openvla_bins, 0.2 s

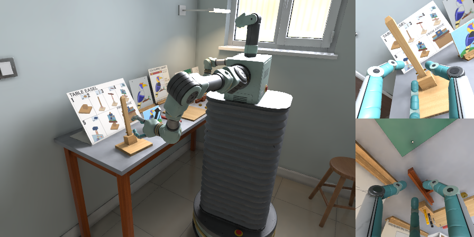R 228 -231 1998, -13 97 22, -9 21 -97, 40, tips 0 -28 146, 24 14 146, -24 14 146. L -203 29 1178, -75 -14 65, 66 -28 70, 51, tips 0 34 147, 29 -16 146, -29 -17 147. Base. Camera 1405, 1 -92 -39

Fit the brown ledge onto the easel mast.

127 132 128 128 128 128 74 128 128 128 128 128 128 128 128 128 128 128 128 128 128 128 92 128 128 128 128 128 128 128 128 128 128 128 128
